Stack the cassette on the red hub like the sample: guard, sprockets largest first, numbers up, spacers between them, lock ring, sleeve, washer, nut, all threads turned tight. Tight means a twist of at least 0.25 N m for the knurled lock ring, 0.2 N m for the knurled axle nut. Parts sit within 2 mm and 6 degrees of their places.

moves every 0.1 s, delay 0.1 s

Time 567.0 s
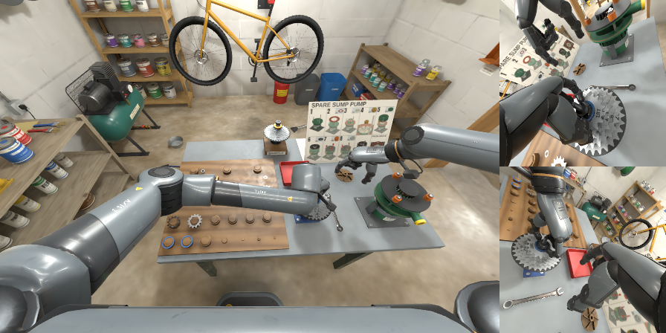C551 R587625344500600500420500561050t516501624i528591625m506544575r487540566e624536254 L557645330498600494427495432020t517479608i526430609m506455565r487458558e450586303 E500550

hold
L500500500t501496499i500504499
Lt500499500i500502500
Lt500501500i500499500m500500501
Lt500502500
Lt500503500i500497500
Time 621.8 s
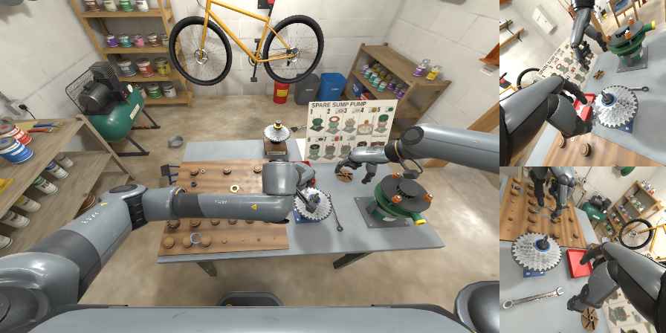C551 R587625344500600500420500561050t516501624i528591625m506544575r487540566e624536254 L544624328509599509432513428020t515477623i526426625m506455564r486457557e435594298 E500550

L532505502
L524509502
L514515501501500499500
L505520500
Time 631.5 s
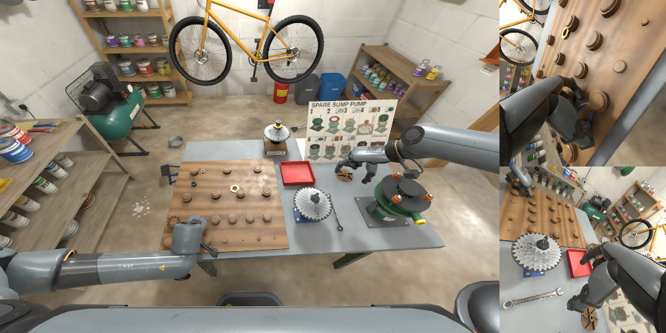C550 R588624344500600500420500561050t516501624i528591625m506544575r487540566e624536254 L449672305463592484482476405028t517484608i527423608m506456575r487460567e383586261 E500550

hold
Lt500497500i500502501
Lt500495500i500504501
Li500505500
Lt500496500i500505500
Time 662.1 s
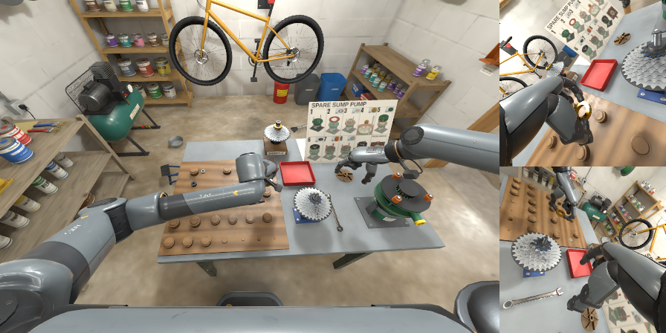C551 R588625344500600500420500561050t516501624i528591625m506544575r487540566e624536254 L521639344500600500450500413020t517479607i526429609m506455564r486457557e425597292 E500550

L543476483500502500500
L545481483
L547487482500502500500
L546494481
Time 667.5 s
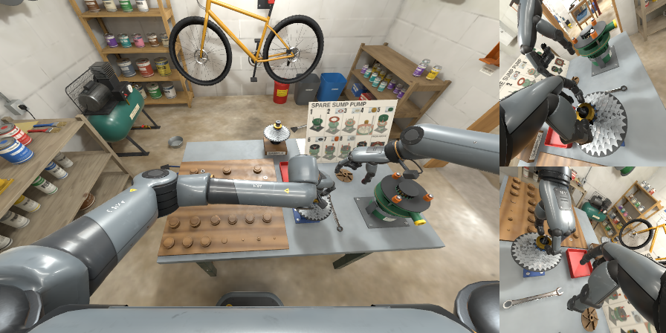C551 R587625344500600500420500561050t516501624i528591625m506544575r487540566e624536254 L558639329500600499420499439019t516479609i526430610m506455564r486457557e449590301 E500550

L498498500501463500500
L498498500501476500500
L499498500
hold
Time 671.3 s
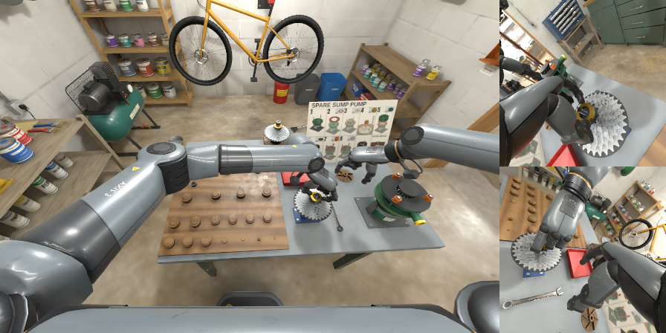C551 R588625344500600500420500561050t516501624i528591625m506544575r487540566e624536254 L559639329500600500404500529020t517479609i526432609m506455564r486457557e455573309 E500550

Lt500500499i500499500
L501496500t500501500
Lt500502500i500498500
Lt500505500i501494500m500501503r500501503
Lt500509504i501489503m500500506r500501505
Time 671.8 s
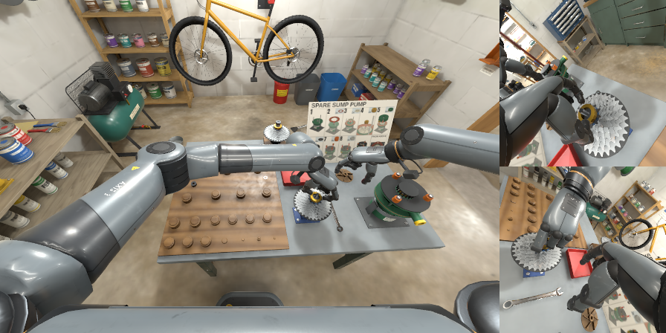C551 R587625344500600500420500561050t516501624i528591625m506544575r487540566e624536255 L559638329500600500404500529022t517481609i526430609m506455564r486457557e455572309 E500550

Lt499513510i501485510m500500506r500501505
Lt499515514i501483515m500500506r500501505
Lt500510510m500500505r500501505
Lm500501504r500501504
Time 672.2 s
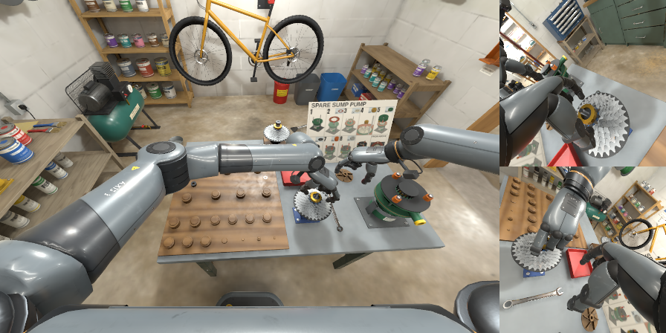C551 R587625344500600500420500561050t516501624i528591625m506544575r487540566e624536254 L559638329500600500404500529047t516496621i528410623m506456571r487459563e455572309 E500550

Lt501500501
Lt500501500
Lt500501500m500500501r500500501
hold
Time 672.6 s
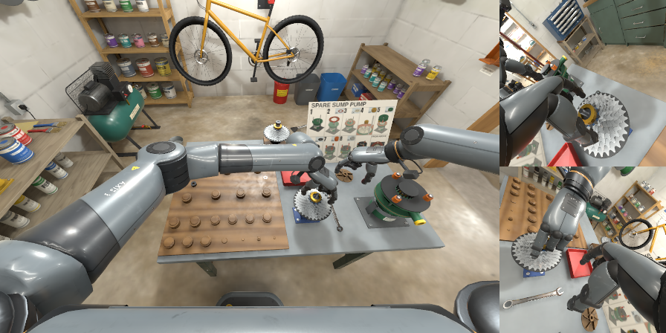C551 R587625344500600500420500561050t516501624i528591625m506544575r487540566e624536254 L559638329500600500404500529050t517499623i528408625m506457574r487459566e455572309 E500550

L500499500500496500500
L500497500500489500500
L500496499500484500500
L499497500500483500500
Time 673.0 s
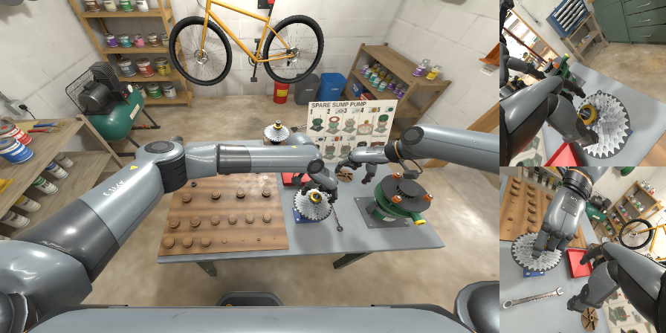C551 R587625344500600500420500561050t516501624i528591625m506544575r487540566e624536254 L559638329500600500402500518050t517499623i528408625m506456575r487459567e452571309 E500550

L498498499500483500500
L498498499500483500500
L498498499500484500500
L496499499500483500500
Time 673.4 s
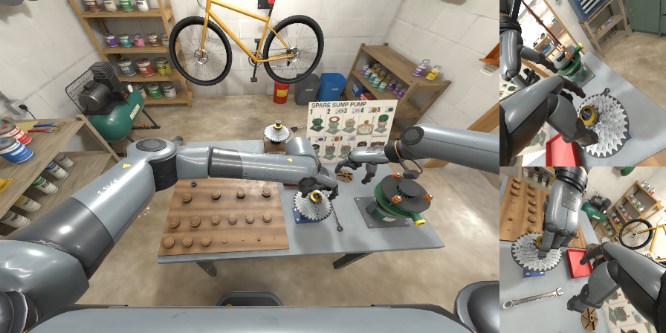C551 R588625344500600500420500561050t516501624i528591625m506544575r487540566e624536254 L559637329499600500400499493050t517499623i528408625m506456575r487459567e449572310 E500550

L496500499501483500500e491507498
L495500499501483500500e493507498
L496500498500483499500
L496500498500483499500
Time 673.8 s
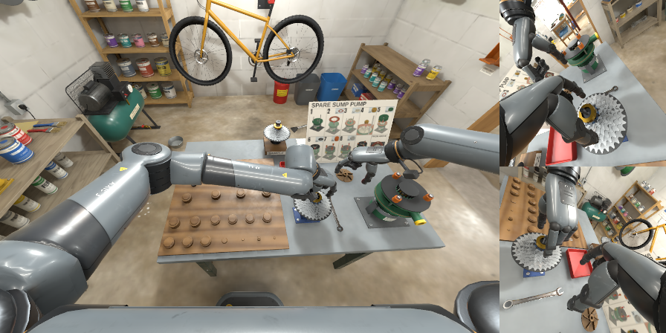C551 R587625344500600500420500561050t516501624i528591625m506544575r487540566e624536254 L557636329499600500405499467050t517499623i528408625m506456575r487459567e445575309 E500550

L495500499500483500500
L495500499500483500500
L496500498500484500500
L497501498500484500500
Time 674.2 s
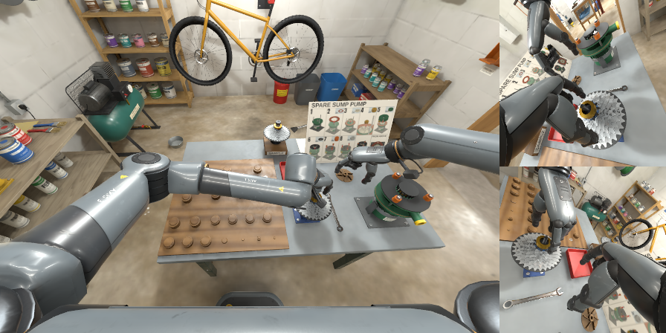C551 R587625344500600500420500561050t516501624i528591625m506544575r487540566e624536254 L555636328500600500417500444050t517499623i528408625m506456575r487459567e444580306 E500550

L497502499500487500500
L498504499500493500500
L499504499
L499502500
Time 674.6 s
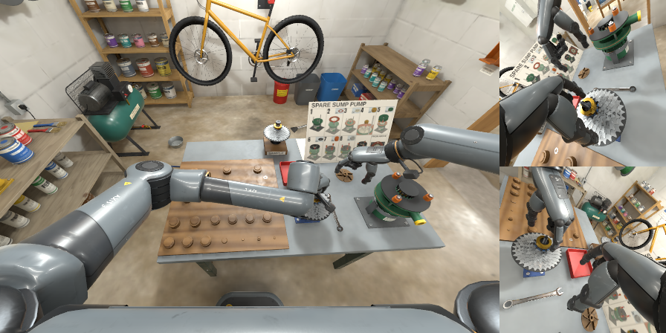C551 R587625344500600500420500561050t516501624i528591625m506544575r487540566e624536254 L554637328500600499427500432050t517499623i528408625m506456575r487459567e445583305 E500550

hold
hold
L499500499
L495500495
L491500490
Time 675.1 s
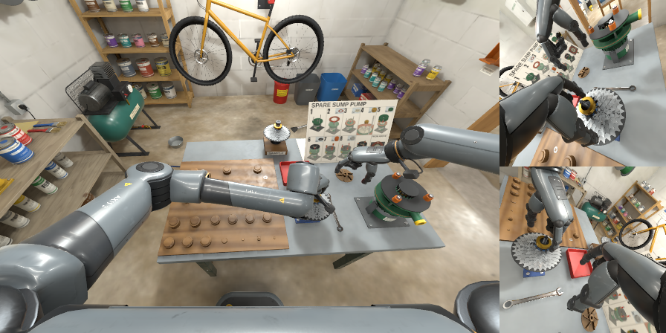C551 R587625344500600500420500561050t516501624i528591625m506544575r487540566e624536254 L554638327500600499426500432050t517499623i528408625m506456575r487459567e444584305 E500550

L496500487e496500500
L502500485
L504500483i499510501
L501500483i499511501
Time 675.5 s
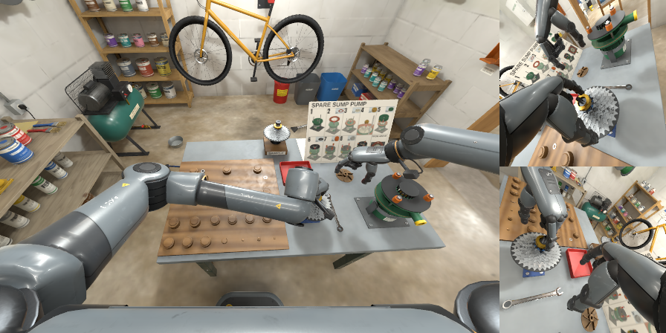C551 R587625344500600500420500561050t516501624i528591625m506544575r487540566e623536254 L553637322500600499427500432054t517499623i528401624m506456575r487459567e443584304 E500550

L496500487i499512501
L491500491i499510501
L488500497
L487500501
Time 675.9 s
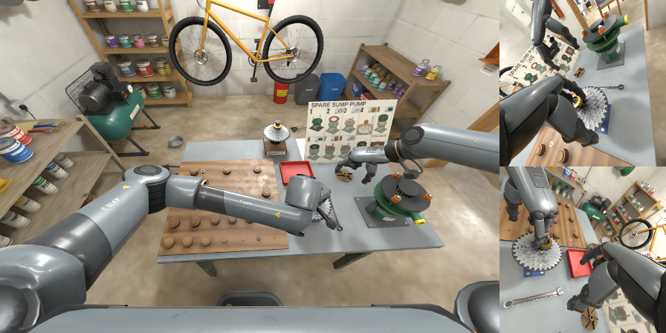C550 R587624344500600500420500561050t516501624i528591625m506544575r487540566e624536255 L551637318500600499426500432048t517499623i527413625m506456575r487459567e441585304 E500550

L486500506i500500501
L485500511i500498500
L486501515i501494500
L490500517i501491499
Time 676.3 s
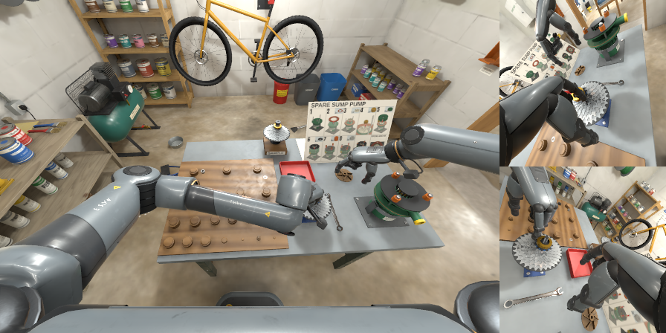C550 R587624344500600500420500561050t516501624i528591625m506544575r487540566e624536255 L546637320500600499426500433046t517499623i527417626m506456575r487459567e435585304 E500550

L494500518i501489499
L500501516i501488499e501494503
L506500513i501487499
L510500508i501487499
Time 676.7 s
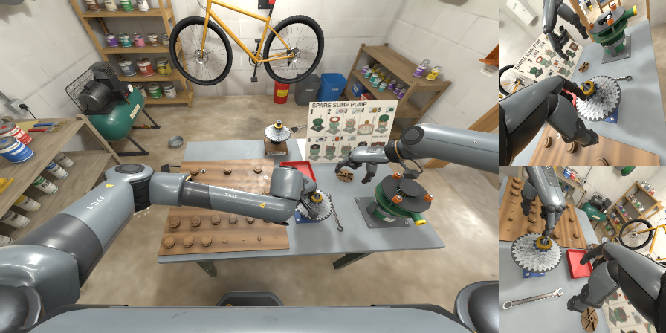C551 R588624344500600500420500561050t516501624i528591625m506544575r487540566e624536254 L544638326500600499426500432048t517499623i527414625m506456575r487459567e435583305 E500550

R502500499 L514499502500500500500i501488498
L516499498
L517499493
L517499488i500499500
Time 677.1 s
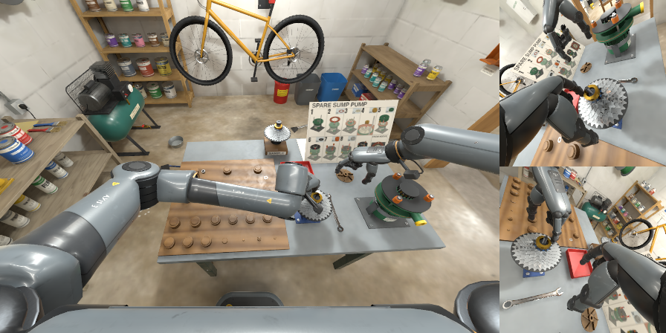C551 R588625344500600500420500561050t516501624i528591625m506544575r487540566e624536254 L548638327500600499427499431054t517499623i528401624m506456575r487459567e440583304 E500550

L514499485i500503501
L510499483i499507502
R498500500 L505500484i499509502
L500500486i499510502
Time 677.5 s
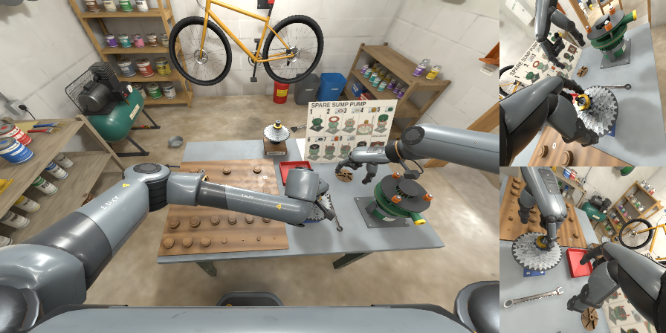C551 R588625344500600500420500561050t516501624i528591625m506544575r487540566e623536254 L553638322500600499427499432054t517499623i528401624m506456575r487459567e443585304 E500550

L496500490i499509501
L492500493i499508501
R499499500 L489500497e490498501
R500499500 L487500500e488497501
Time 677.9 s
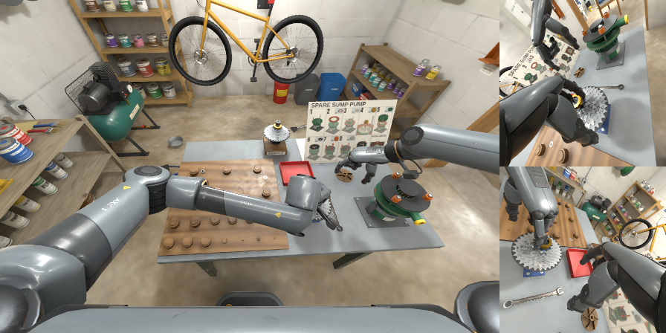C551 R587625344500600500420500561050t516501624i528591625m506544575r487540566e623536255 L551638318500600499426500432050t517499623i528409625m506456575r487459567e441585304 E500550

L485500506i500502500e487497501
L484500512
L485500517
L489500519i501494499
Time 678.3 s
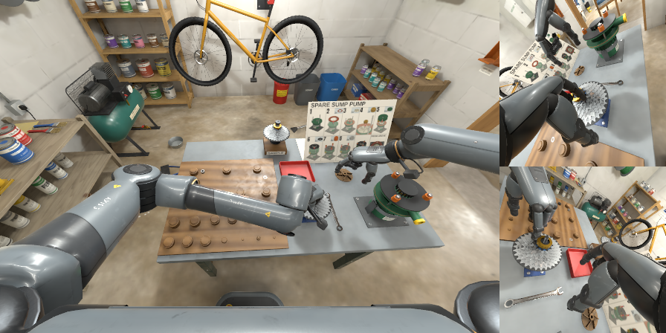C550 R588624344500600500420500561050t516501624i528591625m506544575r487540566e624536255 L546637320500600499426500433046t517499623i527417626m506456575r487459567e435584305 E500550

L495500518i501491499
L500500516i501489499
L505500512i501488499
R501500499 L510499508i501488499
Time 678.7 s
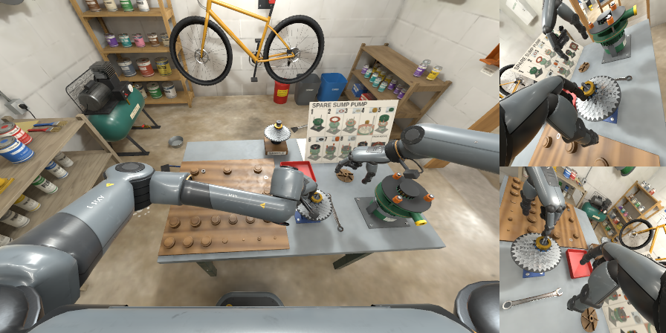C551 R588624344500600500420500561050t516501624i528591625m506544575r487540566e624536254 L544638326500600499426499432048t517499623i527414625m506456575r487459567e435583305 E500550

R501500499 L514499503i501488498
L516499499
L518499492i501492499
L518498487
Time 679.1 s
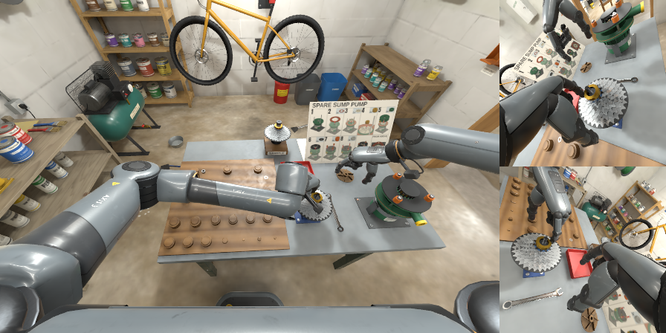C551 R588624344500600500420500561050t516501624i528591625m506544575r487540566e624536254 L548638327499600499427499431053t517499623i528402624m506456575r487459567e441583304 E500550

L515498484i500502501
L510499483i499506501
R498499500 L504500485i499508502e504500500
R498500501 L500500488i499509501
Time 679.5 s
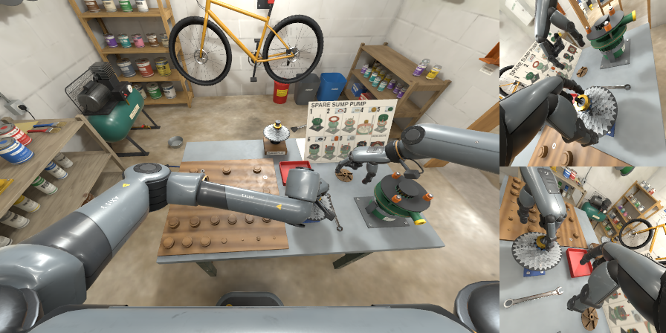C550 R588624344500600500420500561050t516501624i528591625m506544575r487540566e623536254 L553637322500600499427499432054t517499623i528401624m506456575r487459567e443584305 E500550

L496500491i499508501
R499500500 L492500493i499507501
L489500496i500506501
R499499500 L486500500
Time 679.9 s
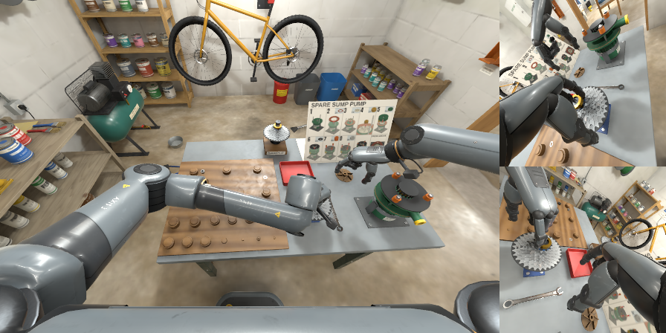C551 R587625344500600500420500561050t516501624i528591625m506544575r487540566e623536254 L551637318500600499426500432051t517499623i528406625m506456575r487459567e441585304 E500550

L484500506
R499500500 L484501512i500504500
L484501518
R499501503 L488500519i501495500
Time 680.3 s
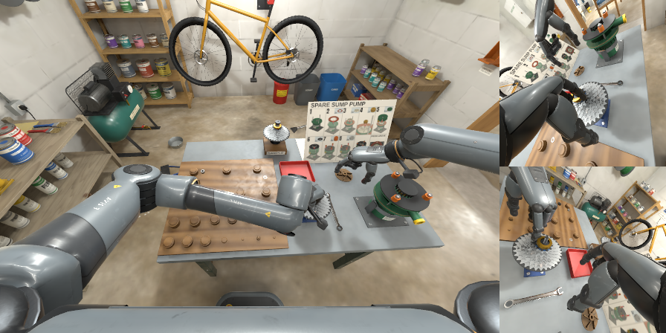C550 R587624344500600500420500561050t516501624i528591625m506544575r487540566e624536255 L546637320500600499426500433046t517499623i527417625m506456575r487459567e435584305 E500550

R500501502 L495500518i501492500
L500500516i501491500
L505499512i501489499
R502500499 L510499508i501489499
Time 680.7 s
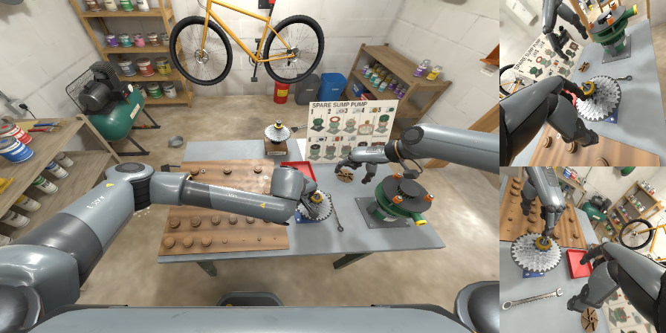C551 R588624344500600500420500561050t516501624i528591625m506544575r487540566e624536254 L544638326500600499426499432047t517499623i527415626m506456575r487459567e435583305 E500550

L514499503i501489499
L516499499i501489499e514498502
L518499493i501490498e514498502
L519499488
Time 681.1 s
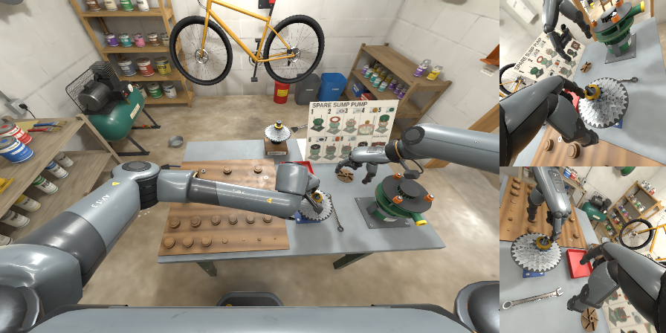C551 R588625344500600500420500561050t516501624i528591625m506544575r487540566e624536254 L548638327500600499427499431053t517499623i528404625m506456575r487459567e441582305 E500550

L519499492i500501500
L517498499i500505501
R498499500 L509498503i499506501
Li499506501
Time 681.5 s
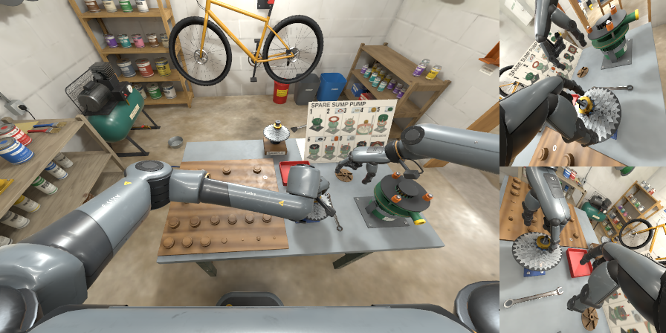C550 R588624344500600500420500561050t516501624i528591625m506544575r487540566e623536255 L555637326500600499427499432053t517499623i528403624m506456575r487459567e446583306 E500550

hold
R499500501 L499500500
L498500499
R501500499 L493500496
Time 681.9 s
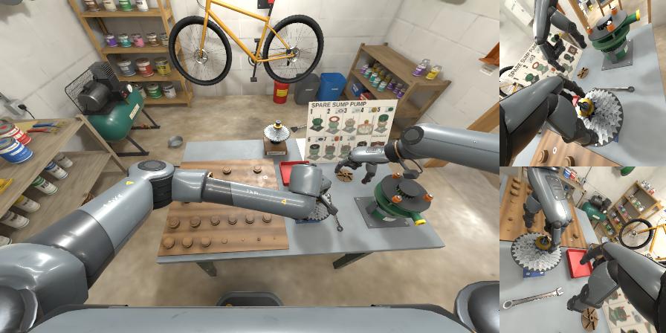C551 R587625344500600500420500561050t516501624i528591625m506544575r487540566e624536254 L555637326500600499427499432050t517499623i528408625m506456575r487459567e445583305 E500550

L488500494
L493500491
L501501487i499506501
R499499499 L503501484i499510501
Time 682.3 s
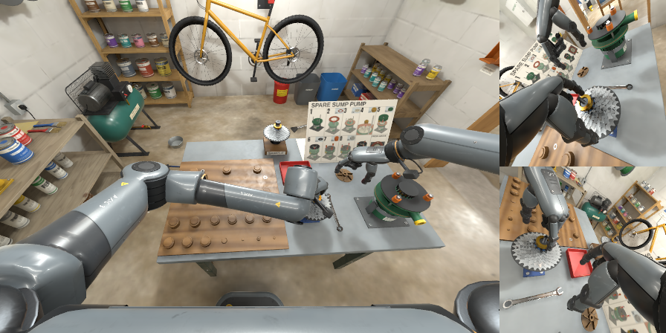C551 R587625344500600500420500561050t516501624i528591625m506544575r487540566e623536254 L552637324500600500427500432054t517499623i528400624m506456575r487459567e443584304 E500550

L501500484i499512502
L496500487i499512501
L492500491i499511501
L488500497
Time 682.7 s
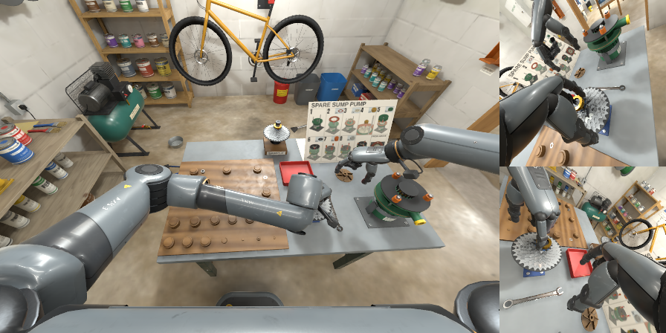C550 R587625344500600500420500561050t516501624i528591625m506544575r487540566e623536255 L552637318500600500426500432049t517499623i528410625m506456575r487459567e442585304 E500550

L487500501e488497501
L486501506i500501501e488495502
L486500511i500499500
L487500515i501495500
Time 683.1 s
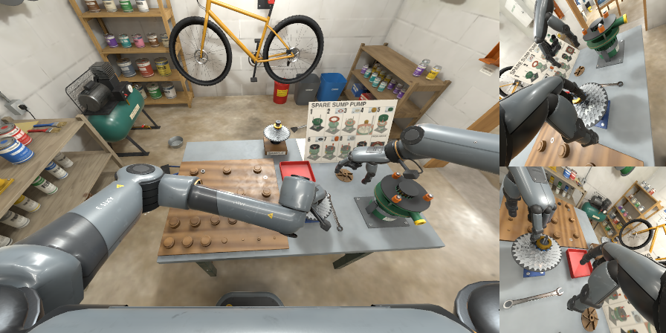C550 R587624344500600500420500561050t516501624i528591625m506544575r487540566e623536255 L547637319500600499426500433046t517499623i527417626m506456575r487459567e436584305 E500550

L490500517i501492500
L494500517i501490500
L499500516i501488499
L505499513i501487499
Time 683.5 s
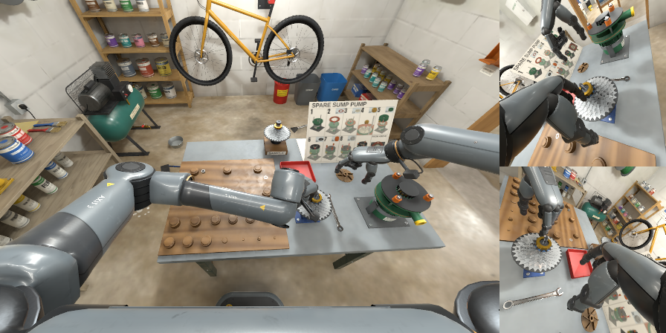C550 R588624344500600500420500561050t516501624i528591625m506544575r487540566e624536254 L544638324500600499426499432047t517499623i527416626m506456575r487459567e435582305 E500550

L510499509i501488498
L514499503i501489498
R501500499 L516499498
L517499492
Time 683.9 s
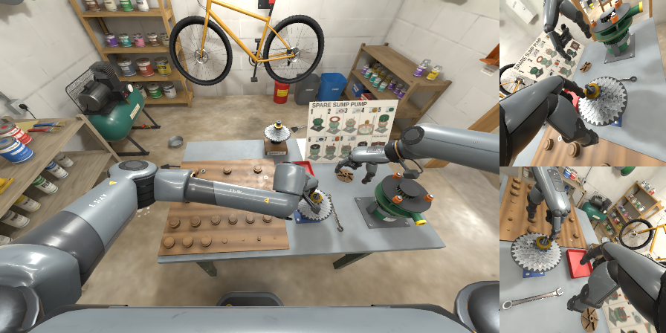C551 R588624344500600500420500561050t516501624i528591625m506544575r487540566e624536254 L546638328499600499427499431052t517499623i528405624m506456575r487459567e439582305 E500550

L517498487
L515498484i500503501
L511499483i499507502
R499499500 L505500485i499509502
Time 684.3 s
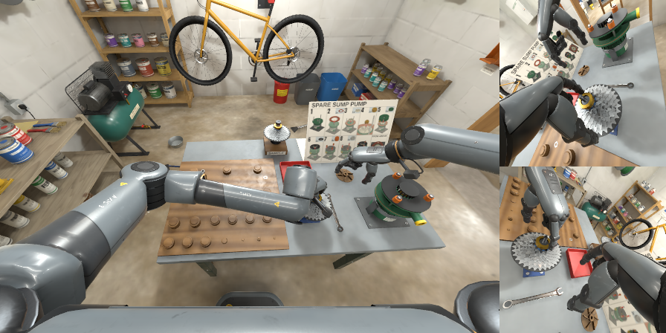C551 R587625344500600500420500561050t516501624i528591625m506544575r487540566e623536254 L552637323500600499427499432055t517499623i529399623m506456575r487459567e443584305 E500550

L500500487i499509502
L496500490i499508501e497499500
L492501492i499508501
L489500496
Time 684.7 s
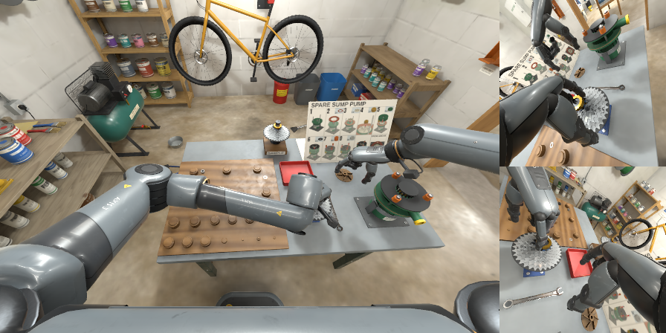C551 R587625344500600500420500561050t516501624i528591625m506544575r487540566e624536254 L552637318500600499427500432051t517499623i528406625m506456575r487459567e442584304 E500550

L487500500
L485500506i500505500
L484501512
L484501517
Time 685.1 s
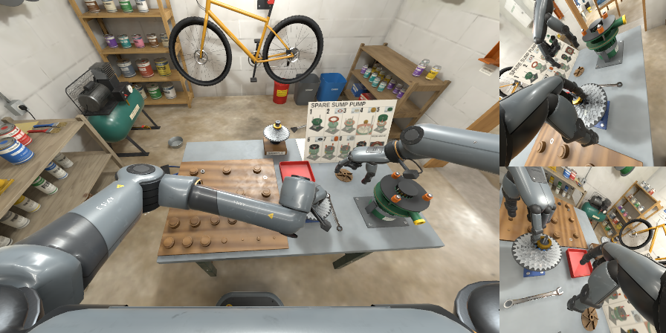C550 R587625344500600500420500561050t516501624i528591625m506544575r487540566e623536255 L547637318500600499426500433047t517499623i527415625m506456575r487459567e436584305 E500550

L488502518i501495500
L495502518i501493500
L500501516i501491500
L504501513i501488499
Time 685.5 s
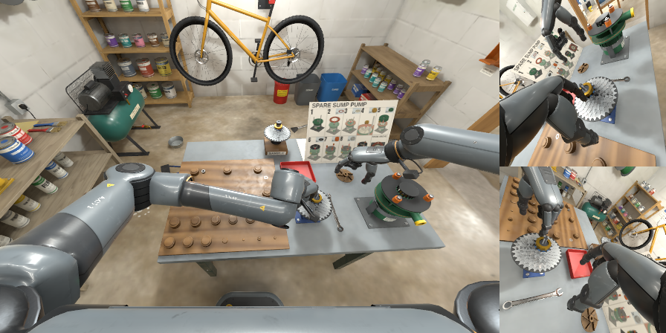C550 R588624344500600500420500561050t516501624i528591625m506544575r487540566e624536255 L544637324500600499426500432046t517499623i527417625m506456575r487459567e435583305 E500550

R502501500 L509501509i501488499
L514500504i501489499
R501500499 L516499498i501490499
L517499492i501492499e514499502
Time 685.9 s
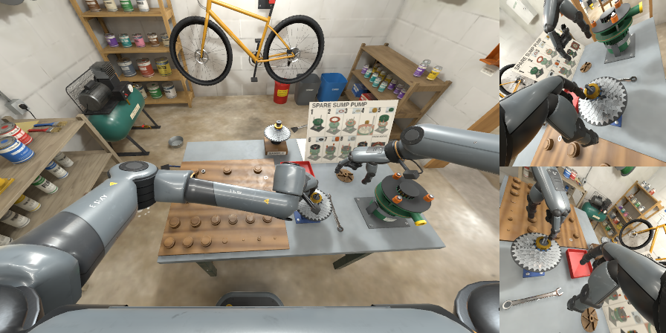C551 R588625344500600500420500561050t516501624i528591625m506544575r487540566e624536254 L547638328499600500427499431051t517499623i528408625m506456575r487459567e439583305 E500550

L519498488e515499502
L519498492i500502500e516499501
L517499499i500505501
R499500501 L509500503i500506501
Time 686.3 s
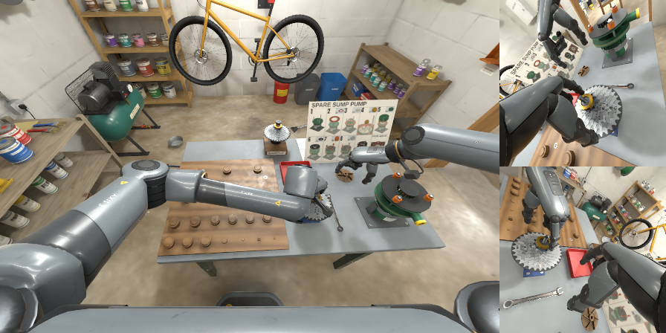C550 R588624344500600500420500561050t516501624i528591625m506544575r487540566e623536254 L553638326500600499427499432054t517499623i528402624m506456575r487459567e445582306 E500550

L502500503i500505501
Li500504500
R499499500
R499499499 L500499499501498500500t500497499i500503500
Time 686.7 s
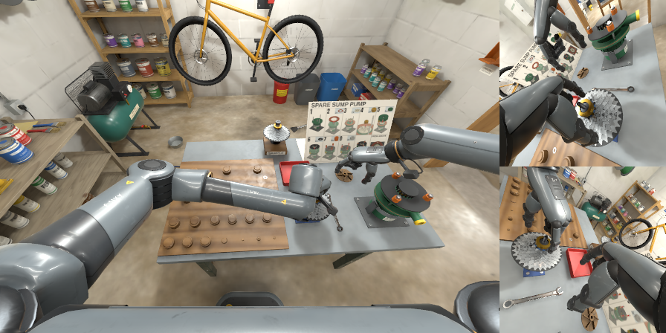C551 R588625344500600500420500561050t516501624i528591625m506544575r487540566e624536254 L555638326500600499427499432051t517499623i528408625m506456575r487459567e446582305 E500550

L501499500501492500500t500493494i499507493
L501500501500486500500t500488486i499513486
R501500500 L501500501500482500500t500488491i499509495
L502500501500481500500t500489498i499510499m500500498r500500498
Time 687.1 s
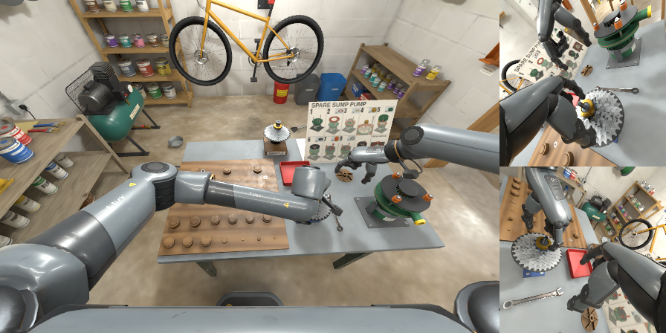C551 R587625344500600500420500561050t516501624i528591625m506544575r487540566e624536254 L555637327500600500438500422034t517489615i527420615m506456575r487459567e449585304 E500550

L502500501500482500500t500500497i500501495m500499500r500501500
L502499501500482500500t500500499i500500498m500500499
L501499501501482500500t501492497i500507498m500500498r500500498e516503496
L502499501501482500500t500501496i500499496m500500501r500499500
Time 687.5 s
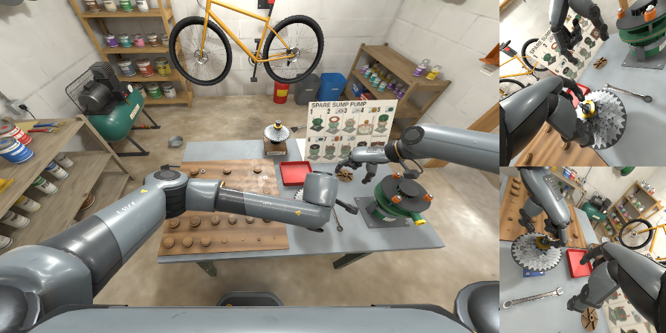C551 R588625344500600500420500561050t516501624i528591625m506544575r487540566e624536254 L556637327500600499462499407029t517484612i527422613m506456574r487460567e456588301 E500550

L502500501500482500500t500497499i500505497m500500499r500499499
L502500501500482500500t500506498i501493498m500500502r500500502
L501500501500482500500t500503498i501497498e518496497
L501500501500482500500e518489501
